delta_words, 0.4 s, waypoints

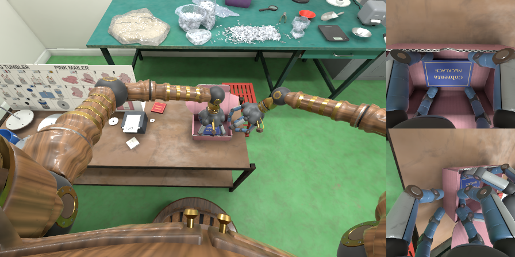R 229 793 509, -57 82 0, -58 -40 71, 48, tips 0 -34 179, 34 0 179, 0 34 179, -33 0 179. L 100 835 509, 1 100 1, -71 1 -70, 106, tips 0 63 178, 64 0 178, -1 -62 179, -66 0 179. Base. Camera 858, 0 85 52, 100 0 0

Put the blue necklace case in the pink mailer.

R right 1 down 6 near 1 tipright 1 close 1t500500500i499493499m497498500r500500500 L down 2 ccw 1 open 10t500502500i507501499m498491499r492499499 B500500500
